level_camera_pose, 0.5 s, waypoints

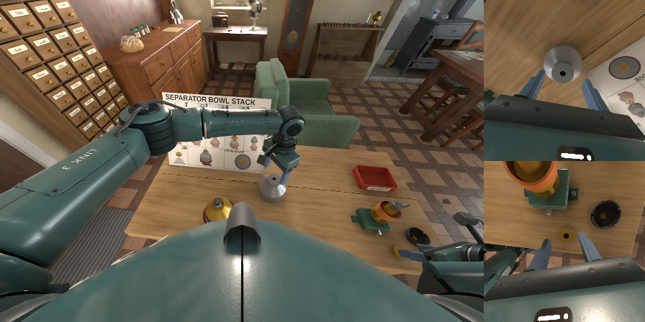R 483 508 96, -6 94 33, 98 0 19, 53. L 112 446 323, 0 100 0, -53 0 85, 72. Base. Head 0 50. Camera 572, 0 77 64, 100 0 0
R621627274494594533598500519053 L528612331500600500447500585072 B500500500 E500500

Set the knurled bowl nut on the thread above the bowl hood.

L529621330
